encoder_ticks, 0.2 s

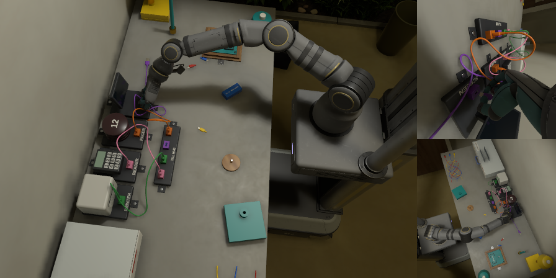R joints 31 71 51 56 -12 40 -119, 696 11 45, 62 -11 -78, -3 99 -16, 2, tips 14 29 90, 16 48 92, 6 38 52. Torso joints 542. Base. Camera 437 622 1047, 2 -44 -90, -99 -12 4
2400,2854,2631,2683,1908,2505,699,2,14,29,90,16,48,92,6,38,52,542,0,0,2048

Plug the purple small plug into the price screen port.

2402,2868,2638,2673,1916,2509,695,0,16,39,86,17,39,86,6,38,52,543,0,0,2048
